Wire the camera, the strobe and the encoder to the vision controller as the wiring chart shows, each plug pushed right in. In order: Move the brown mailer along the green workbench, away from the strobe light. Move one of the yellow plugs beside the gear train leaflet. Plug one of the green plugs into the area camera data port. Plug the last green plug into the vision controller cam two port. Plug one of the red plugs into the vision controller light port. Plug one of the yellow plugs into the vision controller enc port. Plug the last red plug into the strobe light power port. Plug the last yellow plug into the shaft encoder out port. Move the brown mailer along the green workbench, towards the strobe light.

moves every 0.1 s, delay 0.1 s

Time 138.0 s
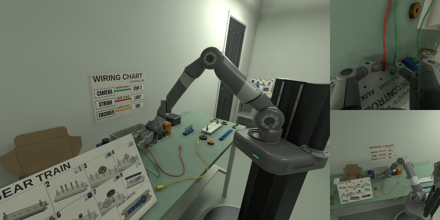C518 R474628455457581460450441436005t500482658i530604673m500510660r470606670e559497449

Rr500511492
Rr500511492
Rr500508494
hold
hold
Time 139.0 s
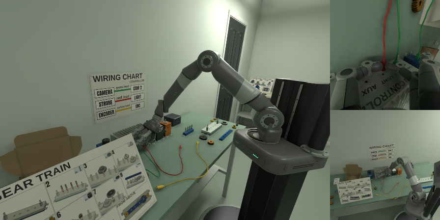C518 R470629460458581459450441436005t500482658i530604673m500510660r470620660e556501451

R496499503501501501500
R497499503502502503500
R498499502502502504500
R498498502502503503500
R498498503502503503500
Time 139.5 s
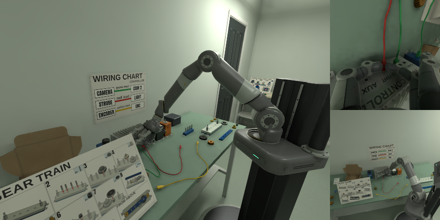C518 R469629460454580462450441436005t500482658i530604673m500510661r470620660e557500452

R498498503502502502500
hold
hold
hold
hold
Rt500504499i500521484m500496498r500504497
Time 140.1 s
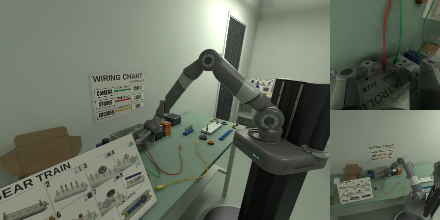C518 R469629461452580464450441436005t500482658i530604673m500510661r470620660e558500451

Rt500508496i500518487m500489493r500499501
R498499502501500501500t500513494i500511492m500482489r500496504
R496499502501501501500t500515492i500497502m500480487r500492506
R496499502502502502500i500492506r500492506
R495499503i500492506r500492506
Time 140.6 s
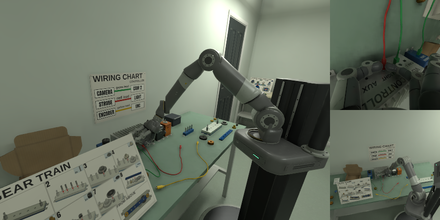C518 R469629461450580466450441436005t500482659i530615665m500510661r470616664e558499451

R493498505i500492505r500492505
R492499506i500492505r500492505
R492499507
R491499508i500493504r500492505
hold
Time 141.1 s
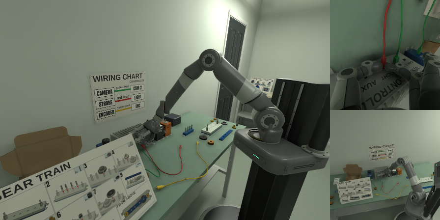C518 R467629462449579466451441436004t500482660i530605672m500509660r470615664e558500452

hold
R496500502i500496502
R498500500
R500500499
R500500498i500497501r500492505
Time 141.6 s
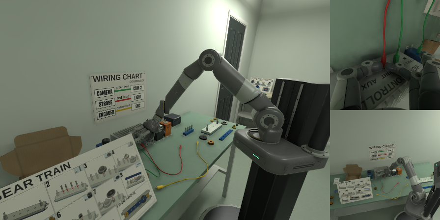C518 R467629462449579466451441436004t500482660i530599675m500509660r470614665e558500452

hold
hold
Ri500498501
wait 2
R507500493
R514500487
R521499487502501497500
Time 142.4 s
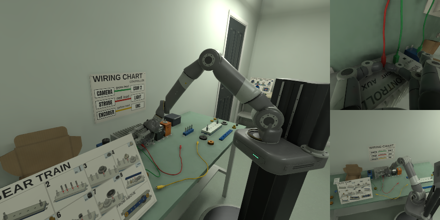C518 R469628461449579466451441436004t500482660i530595676m500510661r470611667e560497451

R525498494503501494500r500493504
R532494508506501487500r500493504e506485475
R538493522509502481500e502487467
R538498529510504478500m500480486r500495503e495495467
R535507532511504477500r500495503
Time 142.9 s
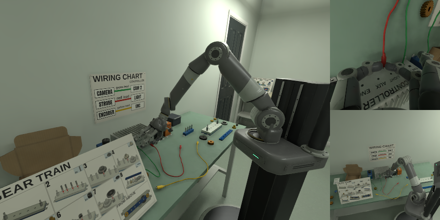C518 R484627463462589475440456433004t500482660i530595676m500510661r470602672e563491442

R527517530510503480500r500495503
R520523524508503484500r500495503
R511524514505502490500
R503520505
R501512501
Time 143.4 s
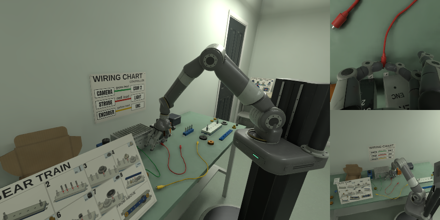C518 R498637477491599491427487433004t500482660i530595676m500510661r470595676e553499434

R501503500501500500500
hold
hold
Rt500511493m500484490
Rt500504498m500494497
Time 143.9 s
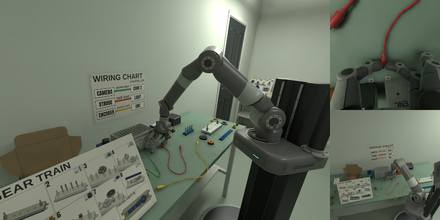C518 R498639477491599492427488433004t500482660i530595676m500510661r470594677e553499434

R500500500t500499500m500501500
Rt500498500m500502500
Rt500496500m500504500
Rt500495500m500505500
Rt500493499i500514492m500510499r500515492
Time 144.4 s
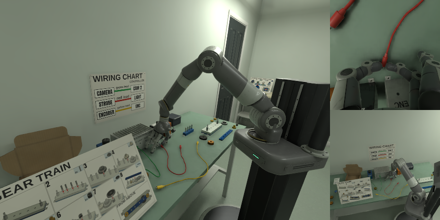C518 R498639477491599492427488433011t500479660i530595676m500513661r470594677e553499434

Rt500497498i500517491r500517491
Ri500517490r500517490
Ri500516489r500516489
Ri500513490r500514489
R502501498501500498500i500510492
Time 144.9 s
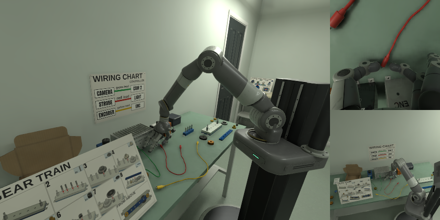C518 R498639477491599492427488433022t500476658i530619662m500521660r470619662e553499434

R504502496503500497500t500501500i500506495r500506495
R505503495504500496500
R505503495504500496500
R505503495503500496500
R505502495503500497500
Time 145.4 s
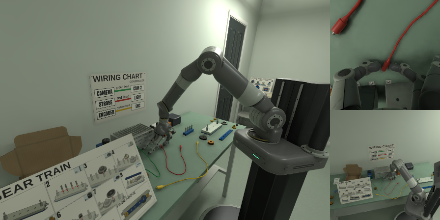C518 R500640475497600498427497432021t500477657i530625657m500521660r470625657e551500427

R503501497502500498500
hold
hold
hold
hold
R499501500500503500500
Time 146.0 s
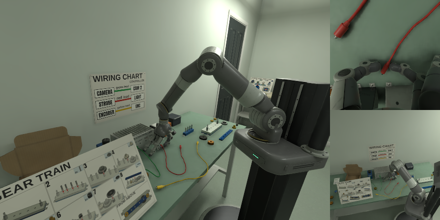C518 R501640474499600499427499432021t500477657i530625657m500521660r470625657e551501425

R498501500500506500500
R498501499500508500500
R497501498500509500500
R497501499500508500500
R498501500500506500500
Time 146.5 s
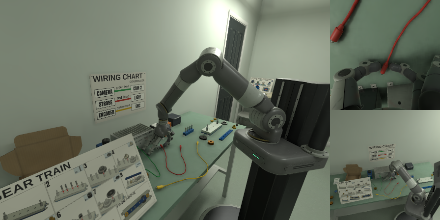C518 R500641473499600499419499442021t500477657i530625657m500521660r470625657e549502423

R499501501500503500500
Rt500500501
R500500500
hold
Rt500503500m500496500
Rt500504500m500495500
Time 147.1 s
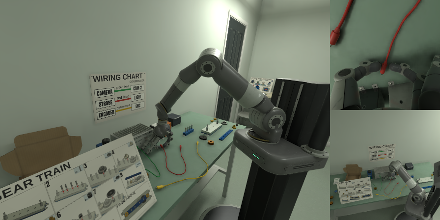C518 R500641474499600500416499446020t500478658i530625657m500521660r470625657e549503423

Rt500504500
Rt500504500m500495500
Rm500495500
Rt500503500m500495500
Rt500501499m500497498
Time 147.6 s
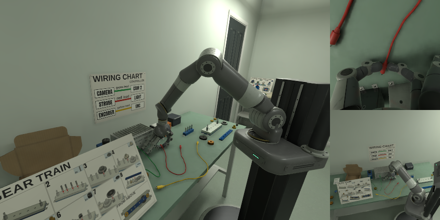C518 R500641474499600500416499445010t500482658i530625657m500515660r470625657e549503423

Rt500505496i500496503m500490494r500496503
Rt500509493i500492506m500484489r500492506
Rt500510494i500492507m500483490r500492507
R500500500t500511495i500492506m500484492r500492506
Ri500492506r500492506
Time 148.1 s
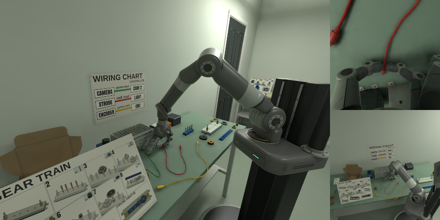C518 R500641474499600499416499445005t500483656i530619662m500511658r470619662e549503423

Rt500511495i500490507r500491507
Rt500512494m500483490r500494504
Rm500483490r500496503
hold
R503502501
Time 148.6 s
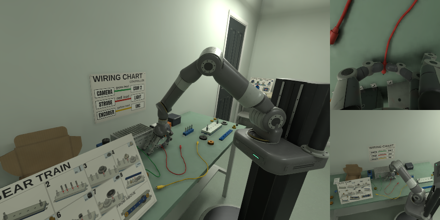C518 R499640473497600498416496445004t500484657i530610669m500512659r470610669e550501424

R503493501e499500490
R502482501
R500476500
R500476500
R500486500
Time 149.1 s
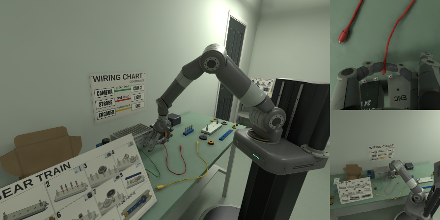C518 R500631474499600499416499445004t500484657i530603673m500512659r470608670e553497421

hold
hold
R500500500
R500499499499500500500
R498495493496497504500
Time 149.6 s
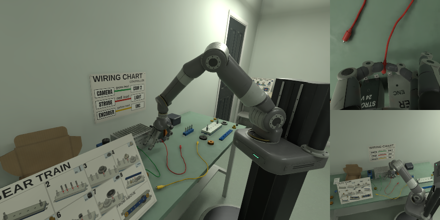C518 R500630473499600499416499445004t500484657i530603673m500512659r470608670e554497421

R495491487492494508500
R490489481488491512500
R483491478486489516500
R476495479485488519500
R471499481485488520500e504505538
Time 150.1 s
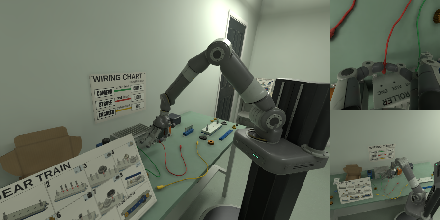C518 R492625463478594476431467435004t500484657i530603673m500512659r470608670e561491435

R469503482486490519500
R469506484488491518500
R473507490492495512500
R480509497
R489507498499500502500
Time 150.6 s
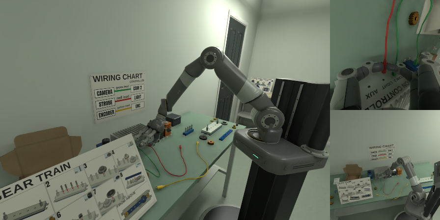C518 R477628455462581457450442435004t500484657i530603673m500512659r470608670e558498448

hold
hold
hold
hold
Ri500505497m500482490r500504497
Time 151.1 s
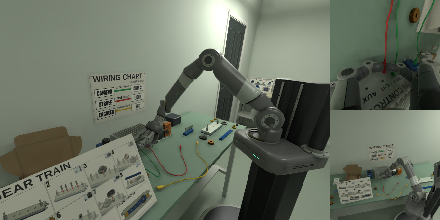C518 R476629455461581456451441436004t500484657i530603673m500512659r470608670e557499449

hold
Rr500504497
Ri500505497r500505497
Ri500504497
Ri500504497
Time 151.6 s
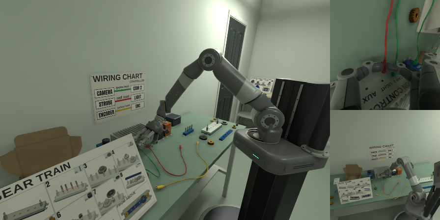C518 R476629455461581456451441436004t500484657i530608670m500512659r470612668e557499449

Ri500505497r500506495
Rr500508494
hold
hold
R496500503500501502500
